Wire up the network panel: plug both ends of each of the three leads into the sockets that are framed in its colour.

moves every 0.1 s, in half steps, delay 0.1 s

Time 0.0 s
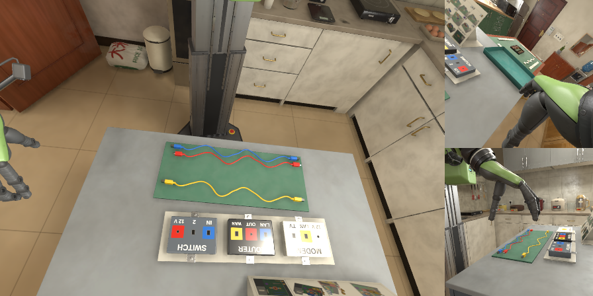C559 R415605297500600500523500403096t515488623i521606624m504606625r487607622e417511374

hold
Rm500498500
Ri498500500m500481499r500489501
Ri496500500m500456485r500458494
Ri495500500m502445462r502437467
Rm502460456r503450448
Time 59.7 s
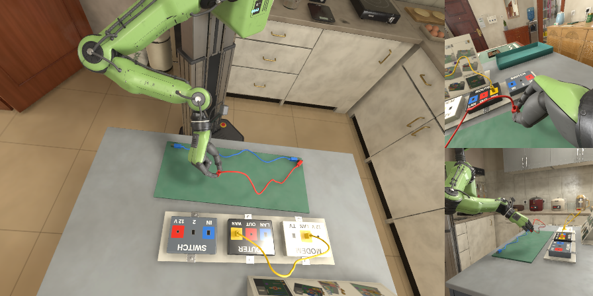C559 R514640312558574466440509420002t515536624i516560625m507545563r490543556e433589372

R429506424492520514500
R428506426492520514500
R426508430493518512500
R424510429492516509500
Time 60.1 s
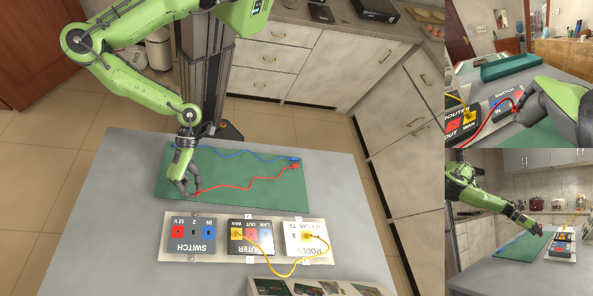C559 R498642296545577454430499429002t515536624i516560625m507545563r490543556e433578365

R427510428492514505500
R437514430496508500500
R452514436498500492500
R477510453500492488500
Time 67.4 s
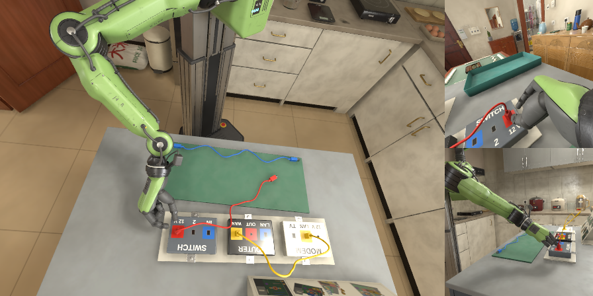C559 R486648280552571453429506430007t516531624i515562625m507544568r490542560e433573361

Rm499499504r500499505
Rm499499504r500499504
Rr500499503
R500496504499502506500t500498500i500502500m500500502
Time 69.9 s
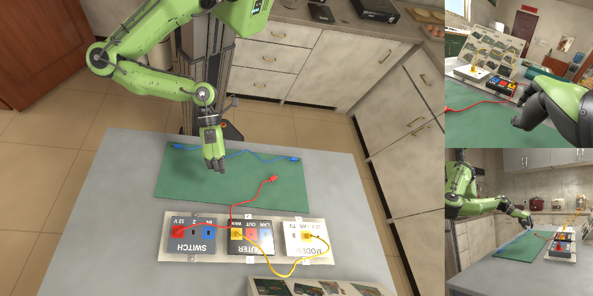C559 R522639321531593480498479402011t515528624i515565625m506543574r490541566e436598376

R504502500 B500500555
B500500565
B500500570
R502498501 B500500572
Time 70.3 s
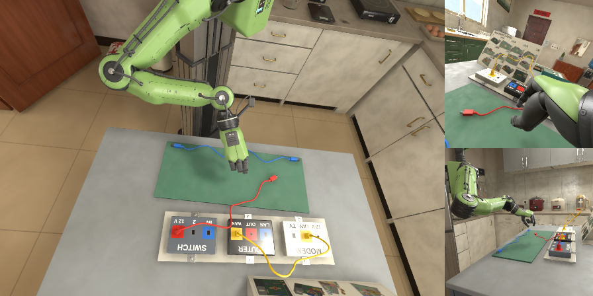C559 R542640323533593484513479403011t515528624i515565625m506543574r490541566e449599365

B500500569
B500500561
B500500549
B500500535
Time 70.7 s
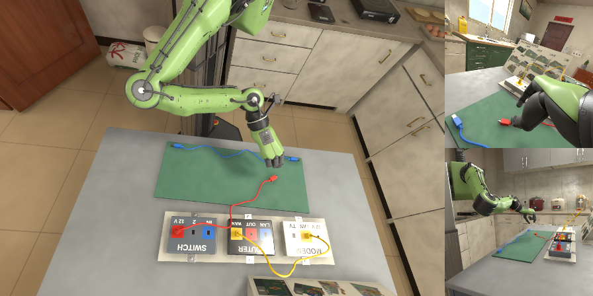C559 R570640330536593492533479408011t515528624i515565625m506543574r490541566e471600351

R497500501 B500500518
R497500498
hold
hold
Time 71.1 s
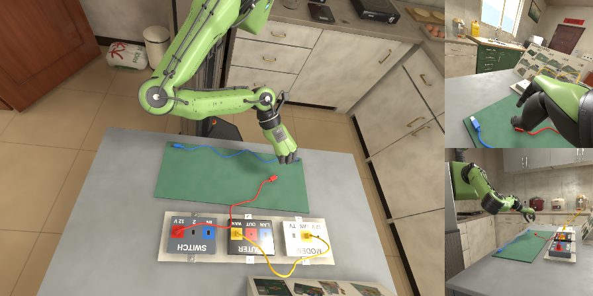C559 R575640332536593494538479410011t515528624i515565625m506543574r490541566e474599349

hold
hold
R492502490500496500500
R485506482504492500500
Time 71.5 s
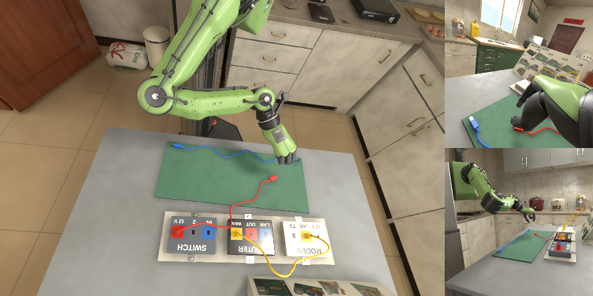C559 R575640332536593494538479410011t515528624i515565625m506543574r490541566e474599349

R488520474512484500500
R495536469519480500500
R503544467526476499500
R506542466532472498500
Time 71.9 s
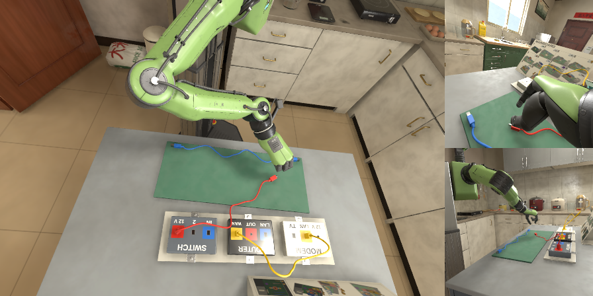C559 R573644328537593504547485413011t515528624i515565625m506543574r490541566e476574334

R499536467537472497500
R489528468540472496500
R479516469541474494500
R466504470541476494500
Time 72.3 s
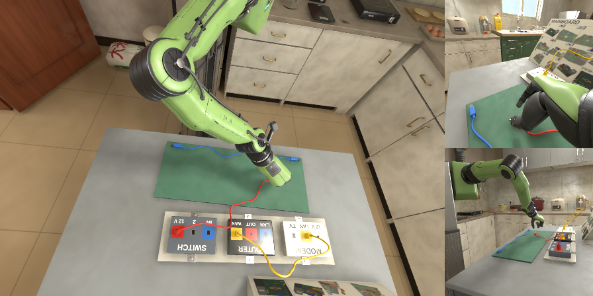C559 R571652321535586538565508424011t515528624i515565625m506543574r490541566e487558326

R454500475540484496500
R445506479534496502500
R454516487522508506500
R475524499508516510500
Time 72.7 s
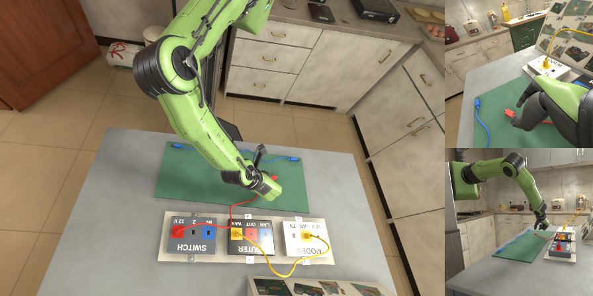C559 R562652316532572561570525434011t515528624i515565625m506543574r490541566e487558326

R494520506499514509500
R501510505
R503502502497502501500
hold
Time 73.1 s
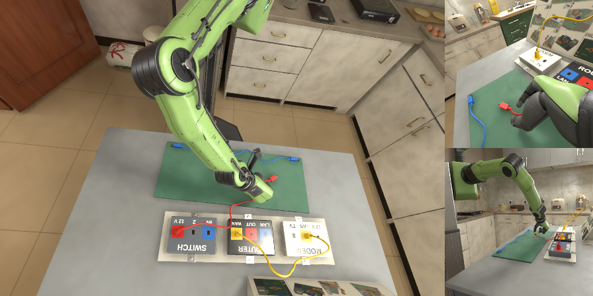C559 R560656317533573560564529429011t515528624i515565625m506543574r490541566e487558326

R500500500
R505500503498502496500
R513502510492508490500
R520506514486514485500
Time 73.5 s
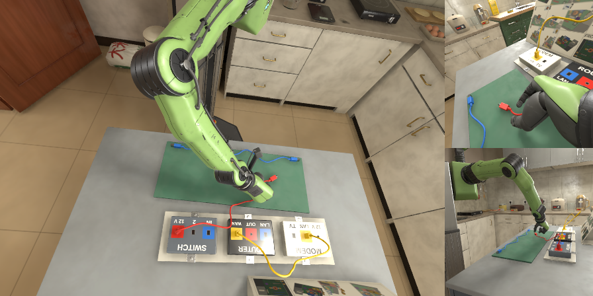C559 R561656317536573558563527427011t515528624i515565625m506543574r490541566e484560328

R522508518483516482500
R524510519484518481500
R526512518484518481500
R525518517484516481500
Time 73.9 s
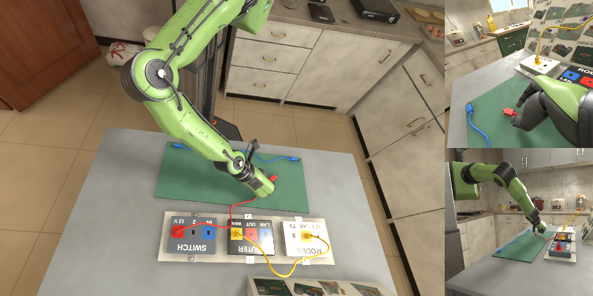C559 R566658320551574544556510418011t515528624i515565625m506543574r490541566e473576337

R520524514485512482500
R514524511490508485500
R507518504495506490500
R502512501
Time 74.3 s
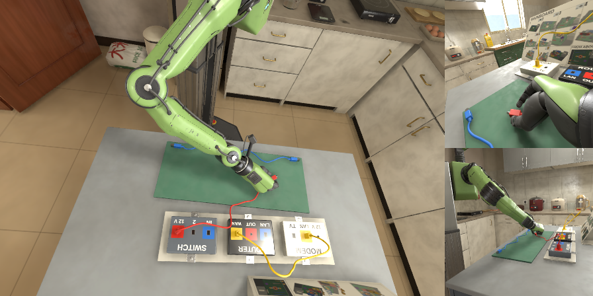C559 R570662322563570533550496413011t515528624i515565625m506543574r490541566e469593348

R500506500
hold
Rt499499501
hold
hold
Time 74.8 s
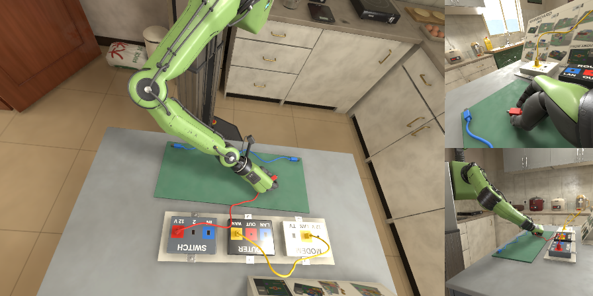C559 R570663322564570532549495413010t516529625i515565625m506543574r490541566e469594349

Rt498498500
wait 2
Rt497498500
hold
Rt498504500i500497500
Rt499504500
Rt499504500i500496500
Rt499505500i500496500
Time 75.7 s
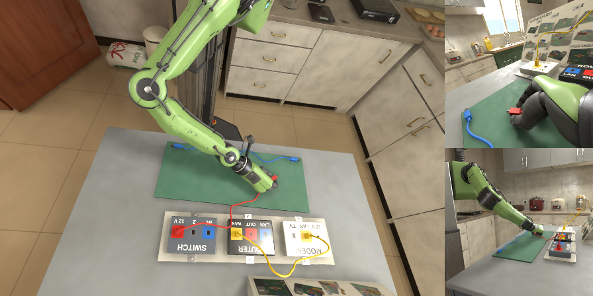C559 R570663322564570532549495413008t516530625i515563625m506543574r490541566e469594349

Rt499505500i500496500
Rt498506499i500496500
Rt498504499i500498500
Rt500511496i502490496m500500498r500500499
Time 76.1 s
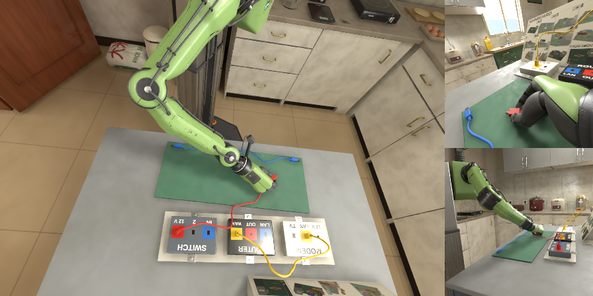C559 R570663322564570532549495413004t517533625i515561626m506543574r490541566e469594349

Rt500518493i503482493m500500497r500500497
Rt500519493i503482493m500500497
R503498499498498503500t500512496i502490496m500500497r500500497
R505490499495496509500t499509498i501492498m500500497r500500497
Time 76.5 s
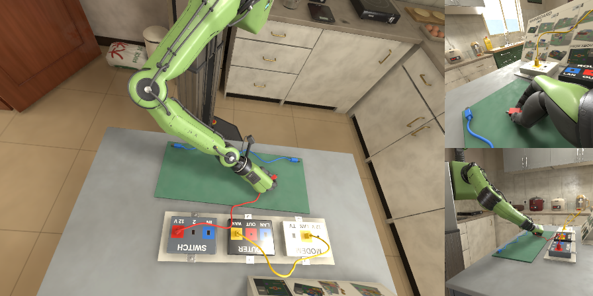C559 R570663322564570532549495413002t517534624i516559625m506544571r490541563e469593349

R508476498487494518500m500500497
R509458493473492533500m500500497r500500497
R506452490462490540500t500509497m500500497
R502452485456492541500t501510497i502490497m500500497r500501497
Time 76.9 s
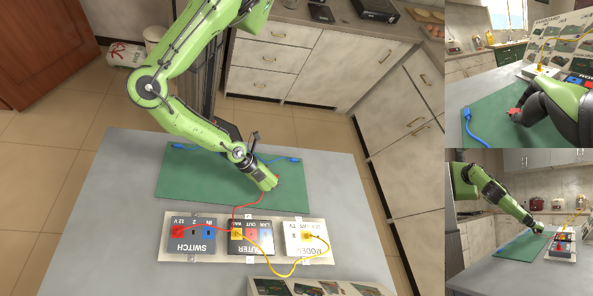C559 R571657321549584524554492416003t516534625i516560625m506544567r490541559e473579338

R493458477453494539500t501509497i502491497m500500497
R485462467451494538500m500500497r500501498
R476470458451494538500t500509497m500501498r500501499
R472476450454494538500i501492497
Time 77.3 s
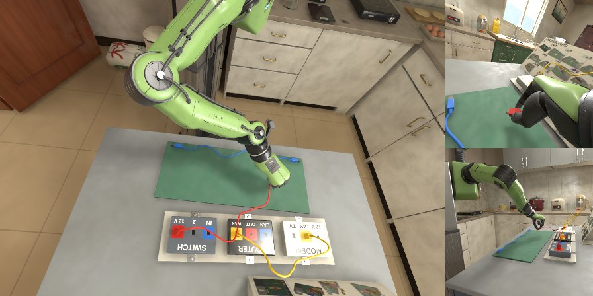C559 R569650315526597498561482423003t516534624i516559625m506544564r490542557e478570332

R468482441455492540500
R465486434456488541500e501506498
R461492430460486544500t501510497i501491497r500501499e496518502
R460496427462484547500t501512496i501488496e493524508
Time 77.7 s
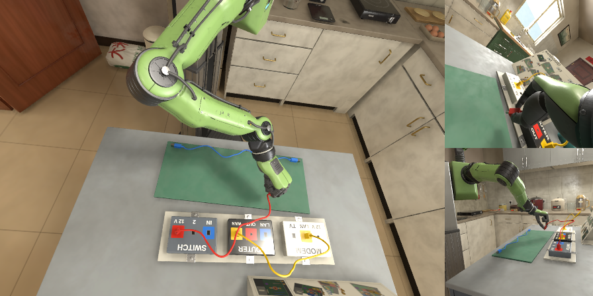C559 R560646300496593463573478436003t516534624i516560625m506545563r490542556e480568331

R461498430468482546500t501514495i502486495e492528509
R467502438474482543500t501516494i502484494e494526510
R474502450480482537500t501518494i503482493
R482504464485484528500t502520493i504480492
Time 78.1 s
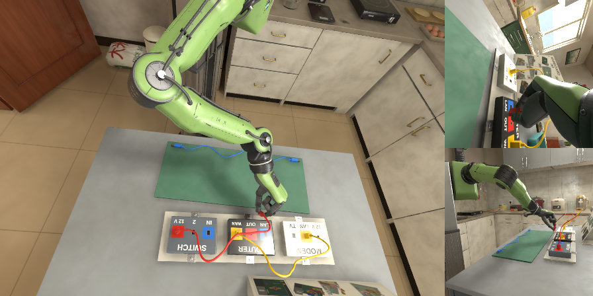C559 R551646285474578443586491449002t517535624i516559625m507545563r490543555e478573333

R490502478490488520500t501514496i503486495m500500499
Rt500508498i501492497
Ri499491497
hold
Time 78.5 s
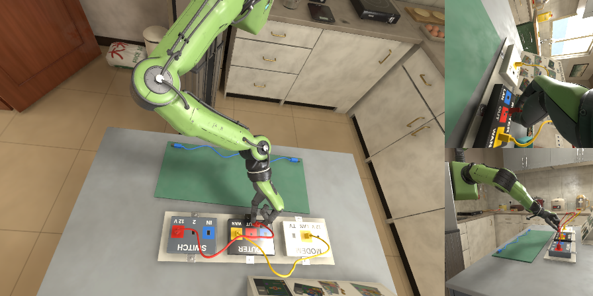C559 R549646281470571436590499456003t517534624i517560625m507545562r490543555e478575333

Rt501509497i501492497
hold
hold
R502500501
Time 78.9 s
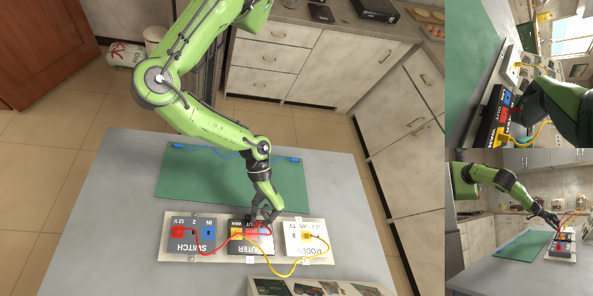C559 R549646281470571436590498456003t517534624i516560625m507545562r490543555e478575333

hold
hold
hold
R493500484503502495500
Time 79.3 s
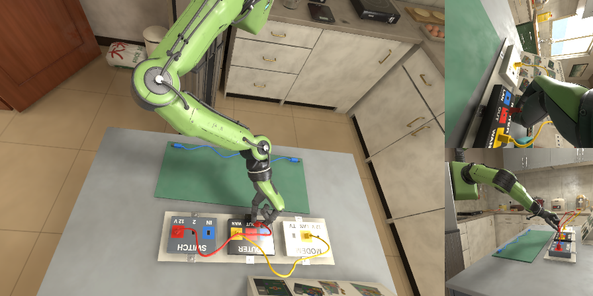C559 R549646281470571436590498456003t517534624i516560625m507545562r490543555e478575334

R488502469503506490500
R490506466
R491512476
R496512488
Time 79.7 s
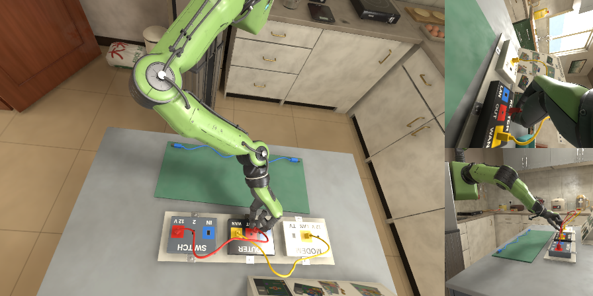C559 R548647275471573438588495453003t517534624i516560625m507545562r490543555e478573333

R499510497
hold
R502502501
hold
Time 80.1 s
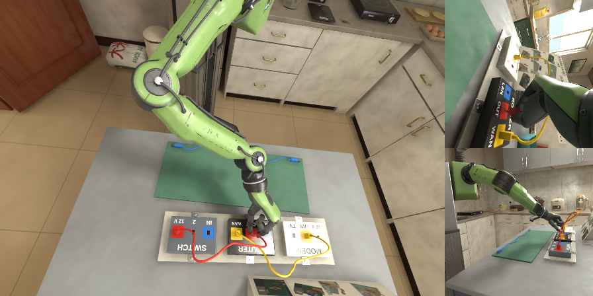C559 R547649275471573438588495453003t517534624i516560625m507545562r490543555e478577334

hold
hold
R501500498
R503504499
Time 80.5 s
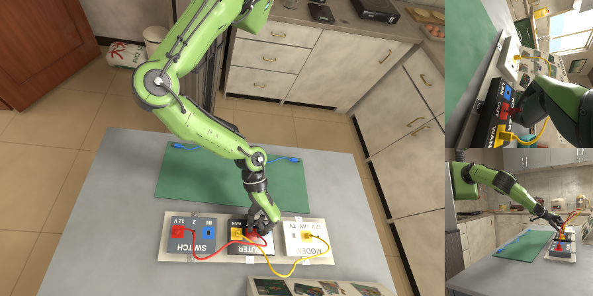C559 R547649275471573438588495453003t517534624i516560625m507545562r490543555e478577334

R503506499
R500506500
R500504500
R500506500
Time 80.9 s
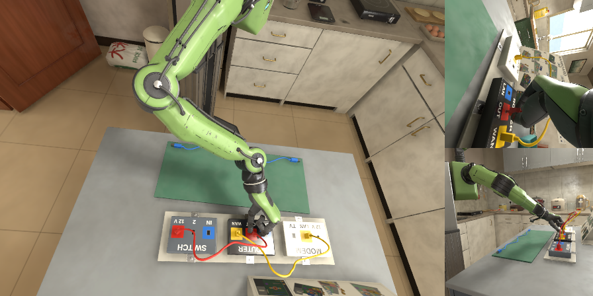C559 R547650274471573438588495453003t517534624i516560625m507545562r490543555e477580336

R499508502
R498510503t501510497i502489497
R498508503t501512496i502487496
Rt502514496i502484495
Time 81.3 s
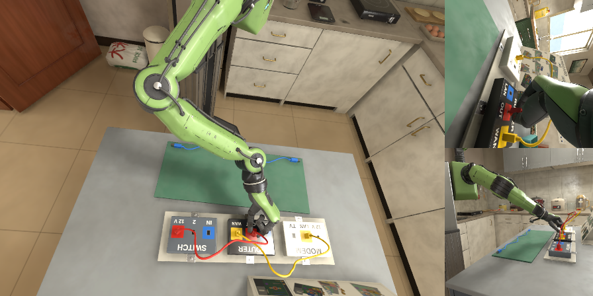C559 R547651275471573438588495453002t515535624i516560625m507545562r490543555e477582337

R497504501500500500500t503516495i503482494
Rt504518494i504481493
Rt504519493i504480492
hold
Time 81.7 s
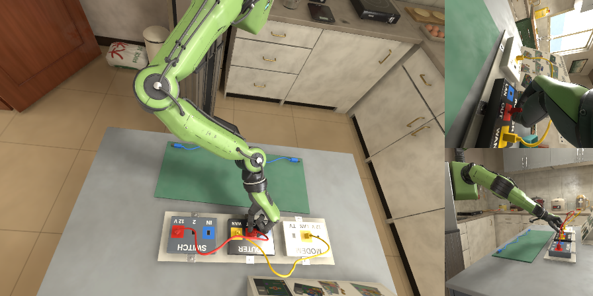C559 R548651275471573438588496453001t516536624i518560625m507545562r490543555e477582337

Ri501479491
hold
hold
R498504499
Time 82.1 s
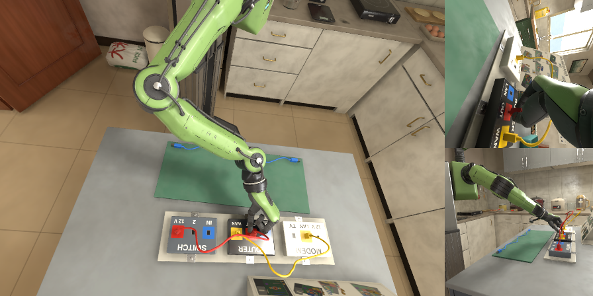C559 R547651275471573439588496453002t516535624i516559625m507545562r490543555e477582337

hold
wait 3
R498506499
R498508499
Rt505518493i504480492
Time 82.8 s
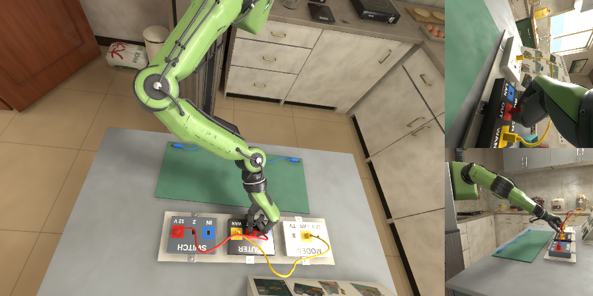C559 R547651275471573438588496453002t515535624i516559625m507545562r490543555e477583337

hold
hold
hold
hold
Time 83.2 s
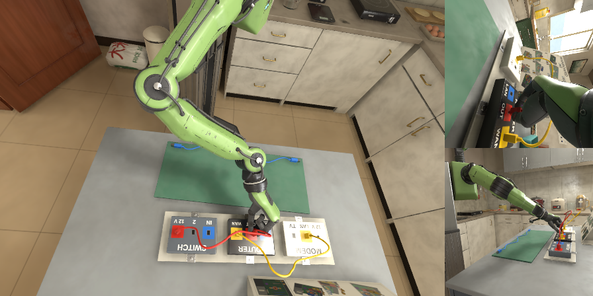C559 R548651275471573438588496453001t516536624i518560625m507545562r490543555e477583337

hold
hold
hold
R498502499t505514495i501482492
